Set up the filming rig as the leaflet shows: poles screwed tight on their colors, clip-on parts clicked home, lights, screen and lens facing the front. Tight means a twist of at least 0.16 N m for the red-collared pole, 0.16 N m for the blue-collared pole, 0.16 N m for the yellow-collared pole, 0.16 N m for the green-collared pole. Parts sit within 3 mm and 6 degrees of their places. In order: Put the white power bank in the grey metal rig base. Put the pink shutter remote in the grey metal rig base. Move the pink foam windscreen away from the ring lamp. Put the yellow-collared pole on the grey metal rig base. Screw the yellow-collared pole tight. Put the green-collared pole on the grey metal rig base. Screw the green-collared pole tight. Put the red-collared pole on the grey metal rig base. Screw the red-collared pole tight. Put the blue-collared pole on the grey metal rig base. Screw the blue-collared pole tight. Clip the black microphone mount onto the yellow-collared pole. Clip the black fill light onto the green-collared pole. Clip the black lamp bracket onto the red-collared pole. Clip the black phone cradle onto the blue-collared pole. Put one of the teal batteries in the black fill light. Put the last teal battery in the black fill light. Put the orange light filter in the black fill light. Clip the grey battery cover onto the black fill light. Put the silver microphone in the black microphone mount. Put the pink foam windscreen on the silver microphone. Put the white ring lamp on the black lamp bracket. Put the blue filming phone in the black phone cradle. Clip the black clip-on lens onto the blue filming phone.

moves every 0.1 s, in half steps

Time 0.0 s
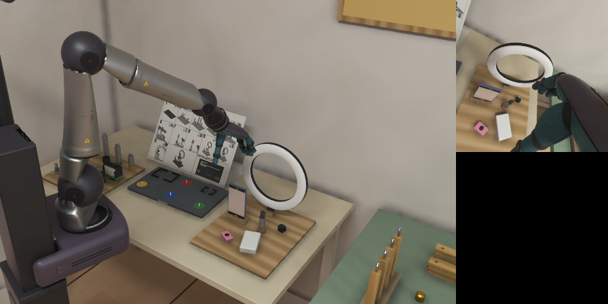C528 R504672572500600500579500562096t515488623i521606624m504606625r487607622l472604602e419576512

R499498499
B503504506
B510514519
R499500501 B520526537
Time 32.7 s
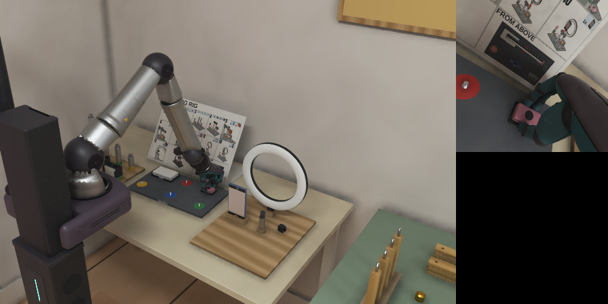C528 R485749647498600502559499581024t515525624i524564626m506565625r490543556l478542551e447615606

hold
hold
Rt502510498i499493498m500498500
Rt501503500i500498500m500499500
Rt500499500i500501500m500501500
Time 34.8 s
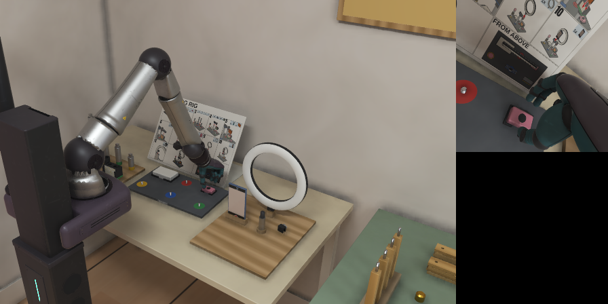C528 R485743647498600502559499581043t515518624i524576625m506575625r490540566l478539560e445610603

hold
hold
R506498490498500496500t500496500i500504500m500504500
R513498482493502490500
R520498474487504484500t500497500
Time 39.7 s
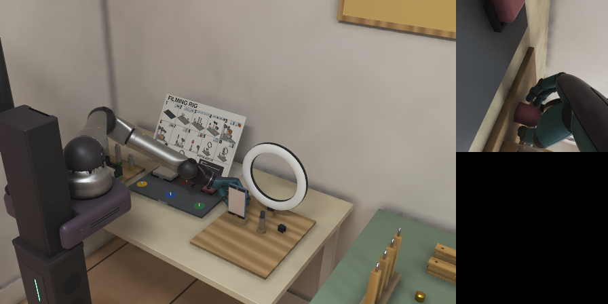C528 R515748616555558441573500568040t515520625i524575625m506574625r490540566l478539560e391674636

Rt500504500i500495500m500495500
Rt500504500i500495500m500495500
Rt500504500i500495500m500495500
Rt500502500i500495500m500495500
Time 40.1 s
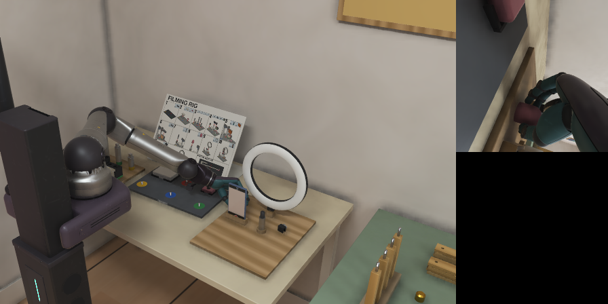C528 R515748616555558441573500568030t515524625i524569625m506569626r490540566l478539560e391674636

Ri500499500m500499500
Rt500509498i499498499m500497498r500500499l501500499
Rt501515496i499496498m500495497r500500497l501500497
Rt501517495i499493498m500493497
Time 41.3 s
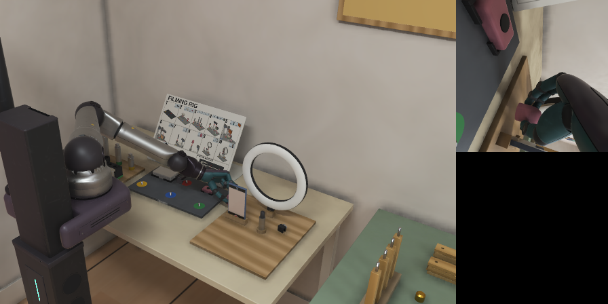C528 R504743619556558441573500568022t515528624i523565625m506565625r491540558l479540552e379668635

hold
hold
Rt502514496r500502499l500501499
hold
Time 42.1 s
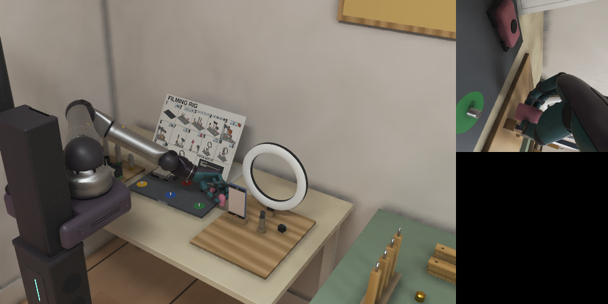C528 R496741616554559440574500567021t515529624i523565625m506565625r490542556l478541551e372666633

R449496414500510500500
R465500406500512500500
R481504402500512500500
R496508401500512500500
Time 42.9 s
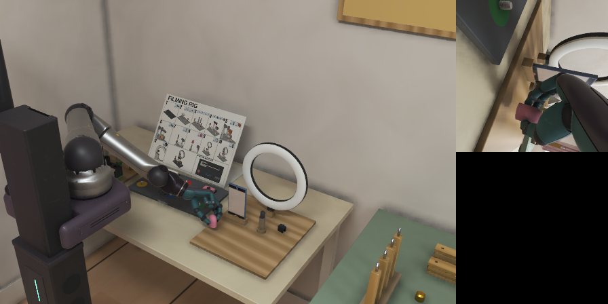C528 R490743585547559434581500558021t515529624i523565625m506565625r490542556l478541551e374670633

R522516459e538526508
R514516475e521526502
R507518487e509522500
R502516495e503520496
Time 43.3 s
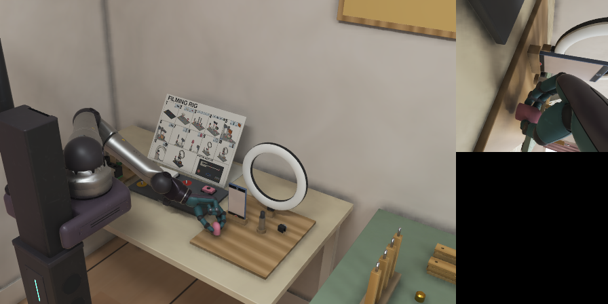C528 R493746580546559434582500557020t515529624i523565625m506565625r490542556l478541551e378675634

R501512497e498516496
R501508497e499510498
R501506497e499508498
Re502504499
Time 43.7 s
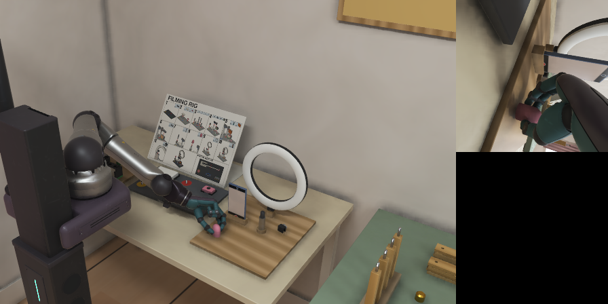C528 R493748580546559434582500557020t515529624i523565625m506565625r490542556l478541551e378677634

hold
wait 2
Rt501507498i500496499m500497499
Rt500499500i500499500m500499500
Rt500498500i500502500m500502500
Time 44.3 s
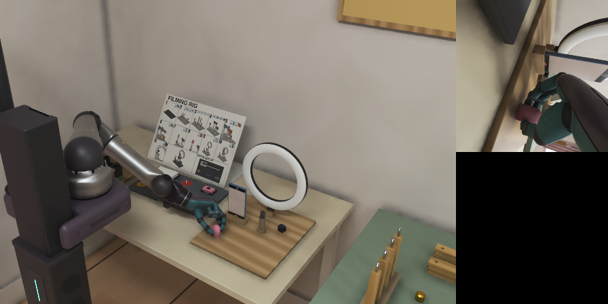C528 R493748580546559434582500557022t515528624i523565625m507565625r490542556l478541551e378677634

Rt500497500i500505500m500505500
Rt500491500i500511500m500512500r500499502l500499501
Rt500486500i500513500m500514500r500497503l501497503
Rt500489500m500510500r500499506l500498505
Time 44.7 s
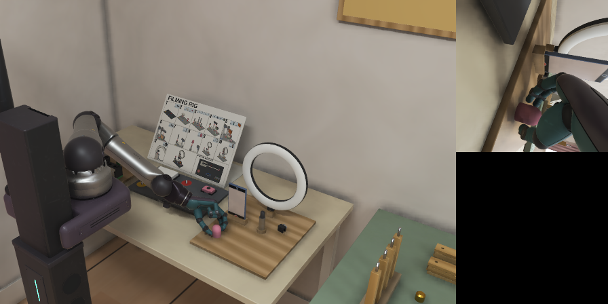C528 R493748580546559434582500557042t515519624i523576625m507576625r490541558l478540552e378677634

Rr500499504
Rr500500503l500500502
Rr500500502l501500502
R498496501r500500502
R496492505r500500502l501500502
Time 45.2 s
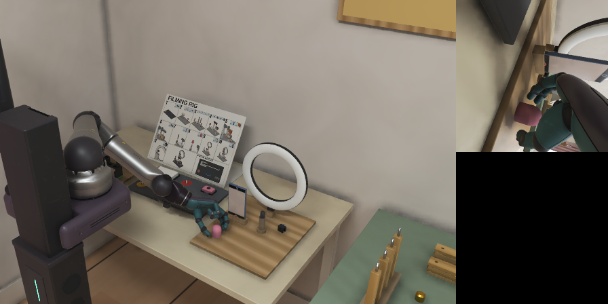C528 R493748580546559434582500557052t515513624i523580625m507580625r490540563l479539557e378677634

R490486512r500500502l500500502
R485478519r500500502
R482470525
R479462529l500500501
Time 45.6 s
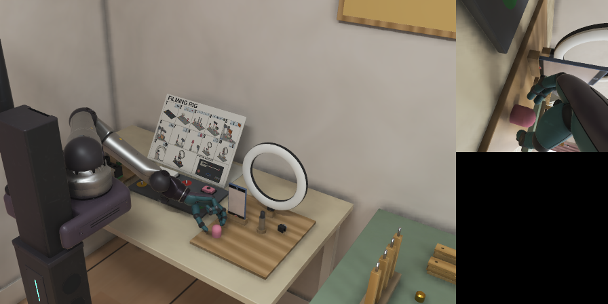C528 R491745583546559434582500557052t515513624i523580625m507580625r490540566l479539559e375673633

R479462529
R482466525
R488476515
R494486505
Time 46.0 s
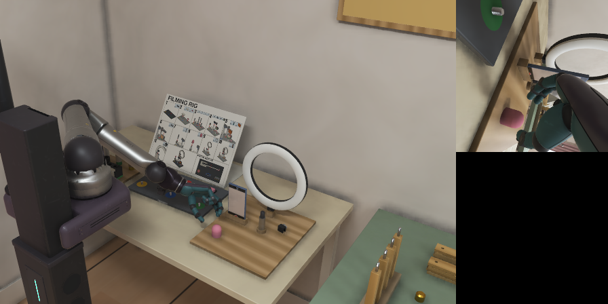C528 R488739588546559434582500557052t515513624i523580625m507580625r490540566l478539560e370666632

hold
hold
hold
R489496513503500501500t500503500i500499500m500499500
R477494525504498503500t501508500i500496500m500497500r500500499l501501499
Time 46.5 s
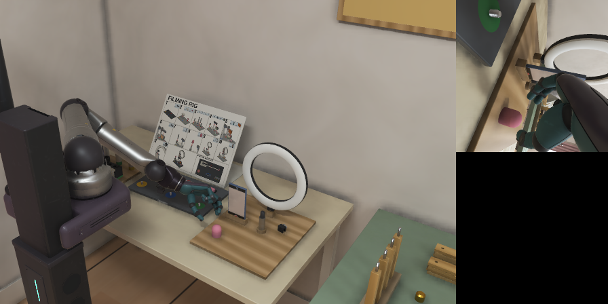C528 R487739588546559434582500557052t515513624i523580625m507580625r490540566l478539560e369665632

R462490544507498505500t500502500i500499500m500499500r499500500l501500500
R451488554508496507500t500507500i500496500m500496500r500500499l500500499
R441484569512494510500t500501500i500499500m500499500r500500501l500500501
R431484576514494511500t500507499i500496499m500496499r500500499l500500499
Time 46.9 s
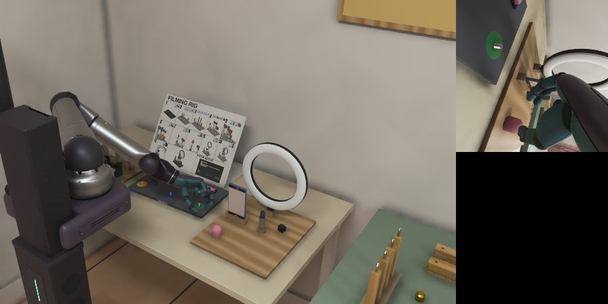C528 R479737598546564438581500559042t515520624i523576625m507577625r490540565l479539559e361656629

R427482580515492512500t500497500i501500500m500499500r500500501l500500501
R426482583518492513500
R426482583519490515500i500501501m500501501
R428482582520490517500
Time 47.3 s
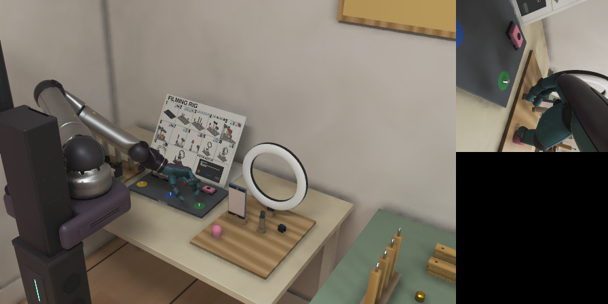C528 R467734613543573447578500563043t515518624i524576625m507576625r490540566l478539560e353643622

R428482582518490518500
R428482580518490518500
R430482579519490519500
R432482578521490519500
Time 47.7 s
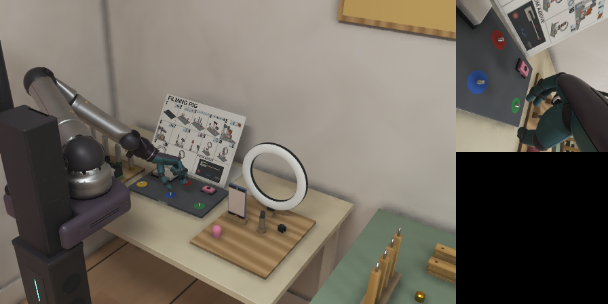C528 R454732628538582458574500568044t515517624i524576626m507576625r490540566l478539560e350630615

R432482578522490520500
R432482578519490519500
R430482579520490521500
R430482579520488521500
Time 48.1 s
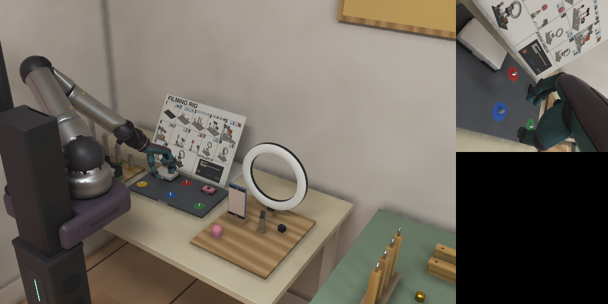C528 R442729642530591471569500572044t515517624i524576626m507576625r490540566l478539560e352620609

R432484578520488521500
R433482580517488520500
R431484580517490520500
R431482580517490520500
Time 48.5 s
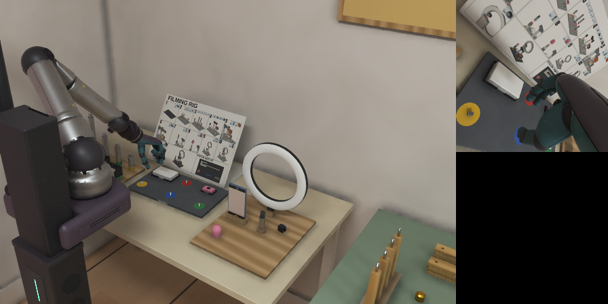C528 R429727657520596482564500577044t515517624i524576626m507576625r490540566l478539560e356612606

R429482581517490520500
R429482581515490520500
R429484581515492520500
R431486580514492518500
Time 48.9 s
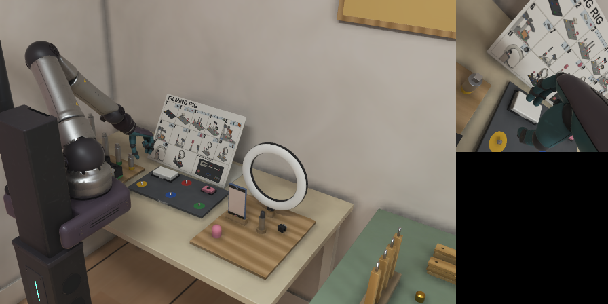C528 R417724672510599492560500580044t515517624i524576626m507576625r490540566l478539560e360608606

R436490576510494515500
R441496569509494513500
R451504557507496510500
R459510546506496508500
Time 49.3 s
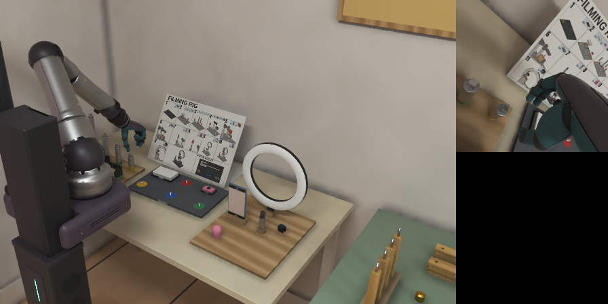C528 R406724685502600498557501582044t515517624i524576626m507576625r490540566l478539560e361609608

R471518531
R481522519
R492518506501500502500
hold
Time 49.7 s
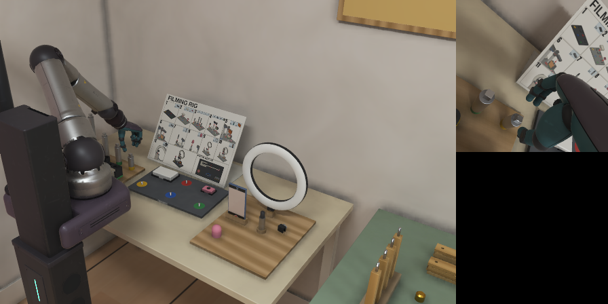C528 R402727690500600499556501583044t515517624i524576626m507576625r490540566l478539560e361612610

hold
hold
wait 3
R500496500
hold
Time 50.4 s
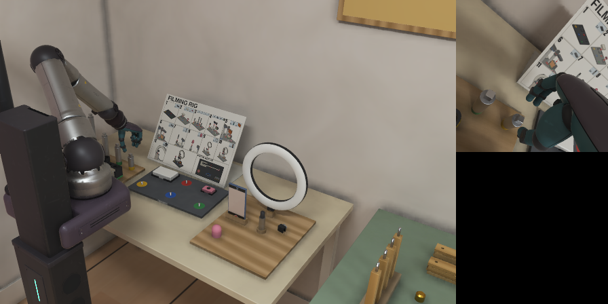C528 R402727690500600499556501583044t515517624i524576626m507576625r490540566l478539560e361612610

hold
hold
R501510493502498499500
R502522490
R502536490502496499500
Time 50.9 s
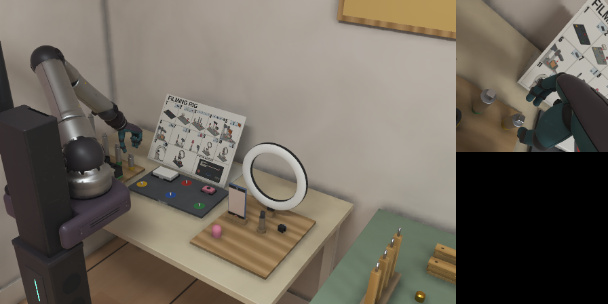C528 R402728690500600500555500583044t515517624i524576626m507576625r490540566l478539560e361613611

R502544495
R501544497
R499542498
R501534497
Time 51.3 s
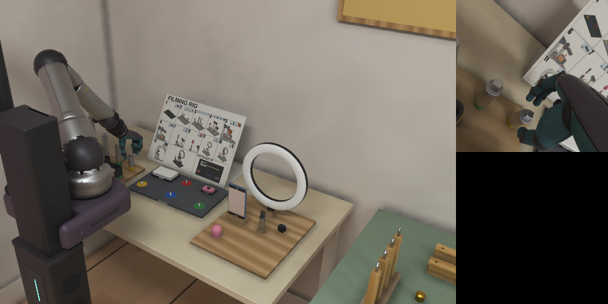C528 R402736689500600500554500584044t515517624i524576626m507576625r490540566l478539560e361617615

R501528497
R501516497
hold
hold
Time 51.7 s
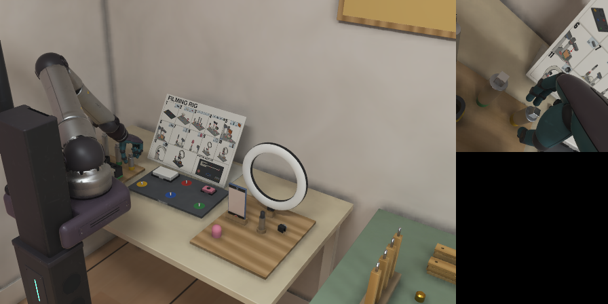C528 R402740689500600500554500584044t515517624i524576626m507576625r490540566l478539560e361620616

Rt500505501i500494500m500495500
hold
Rt500505500i500494500m500495500
Rt500506500i500494500m500495500
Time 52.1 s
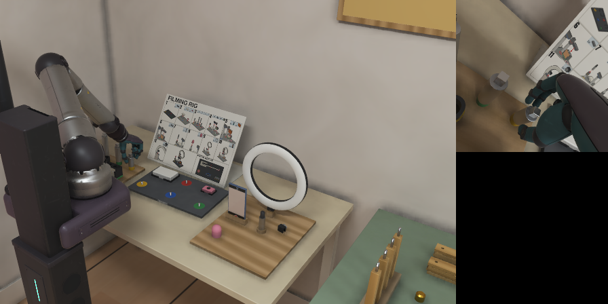C528 R402740689500600500554500584034t515522625i524570626m507571625r490540566l478539560e361620616

Rt500506500i500494500m500495500
Rt500505500i500493500m500495500
Rt500506500i500493500m500495500
Rt500506500i500493500m500495500
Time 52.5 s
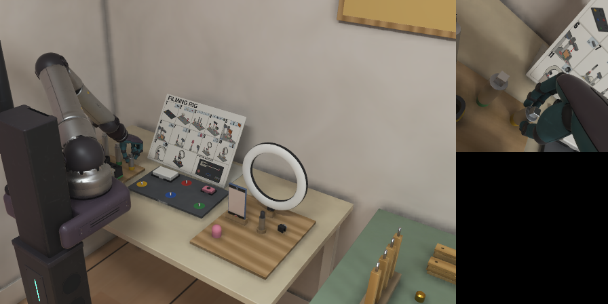C528 R402740689500600500554500584022t515528625i524563626m507565626r490540566l478539560e361620616

Rt500500499i500498499m500494499
Rt500500499m500494500
Rt501511497i499493498m500497499r500500499l501500499
Rt501520495i499490498m499496498r500500497l501500497
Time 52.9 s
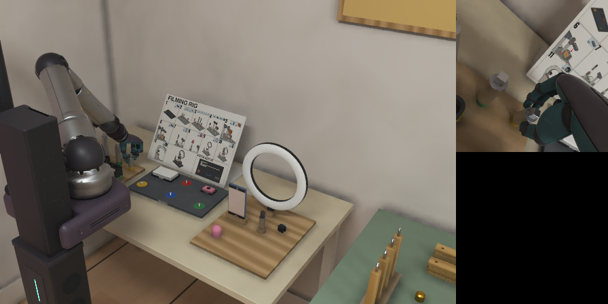C528 R402740689500600500554500584019t515527625i524561625m507561626r490540566l479539560e361620616

Rt501521495m499496497
R501492497t502518495m499494497r500500497l501500497
R501488497i497490497r500500497l501500497
R501480497m500492497r500500497
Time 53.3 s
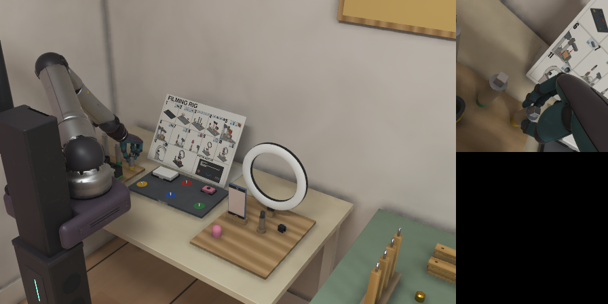C528 R402740689500600500554500584017t514530625i525561626m506563626r490540562l479539556e361619616

R501474497r500500497l500500498
R501468497i498489496r500500497l500500498
R501464497t503517495i498488496l500500498
R501468497t503519494m500492496r500501498l500501498
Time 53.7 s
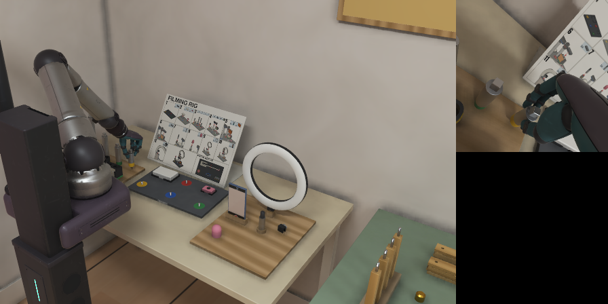C528 R402735689500600500554500584017t514530625i524561626m506562625r490540559l479539553e362616614

R501474497t503521493i497487495m500491495
Rt504522493m500490496r500501499l500501499
R499490498r499501499l500501499
hold
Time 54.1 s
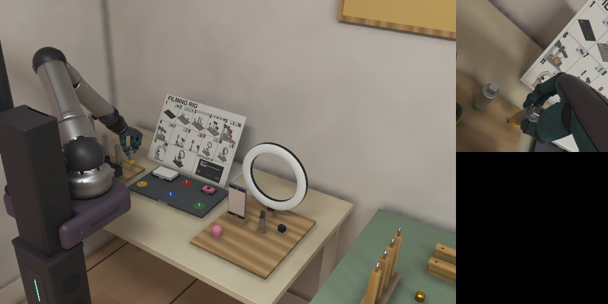C528 R402732689500600500554500584017t515530625i524561626m507562625r490541557l479541552e362614612

hold
Rm499491496r500501499l500501499
hold
R504494491
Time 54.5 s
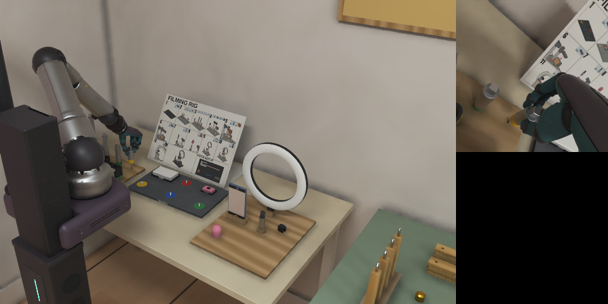C528 R402732689500600500554500584017t515530625i524561626m506562625r490542556l478542551e361614612

R511488478
R520484460
R531484441501502502500
R539488423
